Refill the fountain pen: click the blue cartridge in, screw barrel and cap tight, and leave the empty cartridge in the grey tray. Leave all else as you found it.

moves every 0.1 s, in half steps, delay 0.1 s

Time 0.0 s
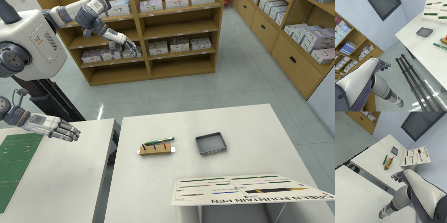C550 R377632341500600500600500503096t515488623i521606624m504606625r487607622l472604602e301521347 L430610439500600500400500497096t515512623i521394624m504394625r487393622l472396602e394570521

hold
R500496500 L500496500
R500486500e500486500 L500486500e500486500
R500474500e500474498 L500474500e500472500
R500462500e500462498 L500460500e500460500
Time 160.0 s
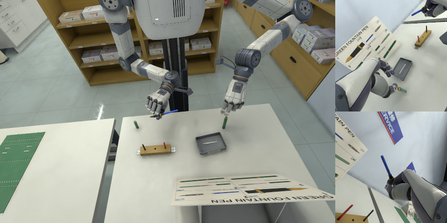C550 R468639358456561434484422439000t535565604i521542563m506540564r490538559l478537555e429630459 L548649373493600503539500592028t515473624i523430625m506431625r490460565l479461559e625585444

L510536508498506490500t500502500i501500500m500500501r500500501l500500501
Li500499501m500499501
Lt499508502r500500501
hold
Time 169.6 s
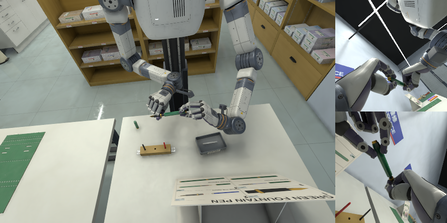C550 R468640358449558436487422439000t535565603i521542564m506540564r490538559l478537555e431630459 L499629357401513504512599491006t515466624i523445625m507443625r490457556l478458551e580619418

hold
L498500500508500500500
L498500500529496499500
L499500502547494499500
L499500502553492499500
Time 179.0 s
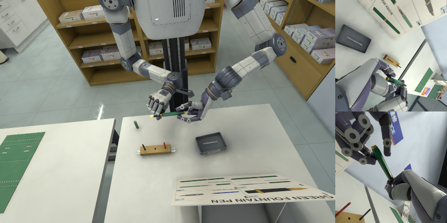C550 R468639358449558436487422439000t535564604i520542564m506540564r490538559l478537555e431630459 L497630356401513502489405530024t515473624i523437625m506433625r490457558l478459553e601609422

Rt495515479 L500504500615484497500r500501504
L500504500616484496500r500500503l500500503
L502502501616484496500r500500502l500500502e446502447
Rt496516479 L502500501615486497500
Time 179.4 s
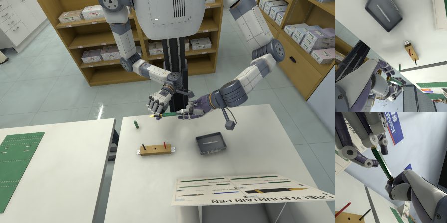C550 R468640358449558436487422439000t535564604i520542564m506540564r490538559l478537555e431630459 L496631356401513501488414450029t515475624i524431625m506431625r490458563l478460558e593607409

L500502502615484499500r500500502
L499502502615484497500r500501501
L499502504615484497500r500501501
Rt495516478i500500498 L500500502611484498500r500501501
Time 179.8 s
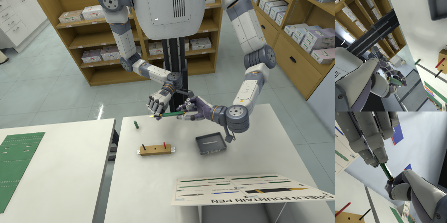C550 R468640358449558436487422439000t535564604i520542564m506540564r490538559l478537555e431630459 L497631356401515501496481402029t515475624i524431625m506431625r490459565l478461559e583608402

L501500504611484500500
L501500504613484499500
L499500502613482497500
Rt496516479i499499499 L499498502615482497500
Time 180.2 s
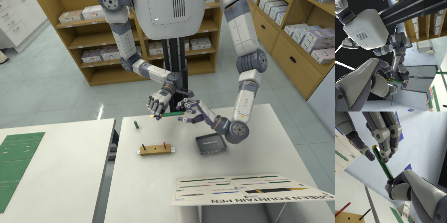C550 R468640358449558436487422439000t534564604i521542563m506540564r490538559l478537555e431630459 L497631357401515502508559419029t515475624i524431625m506431625r490460566l478461559e576612403

L500498502613482497500
L500498502613482499500
L500498502613482499500
L500498502613482497500e542518589
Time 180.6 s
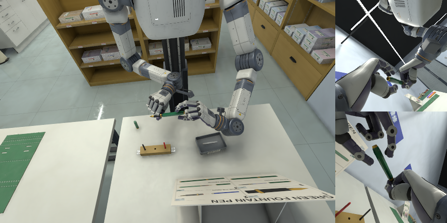C550 R468640358449558436487422439000t535564604i521542563m506540564r490538559l478537555e431630459 L496631357401515503515598490029t515475624i524431625m506431625r490460566l478461559e578618415

L500498500613482497500
L500498500613482497500
Ri499500500 L500498500613482497500
L500500500615482497500
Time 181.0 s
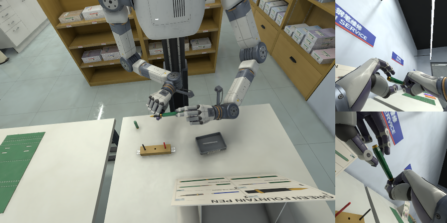C550 R468640358449558436487422439000t535564604i521542563m506540564r490538559l478537555e431630459 L496630357401515504513573567029t515475624i524431625m506431625r490460566l478461559e588620431

L500500500602484498500
L500500502563488497500
hold
hold
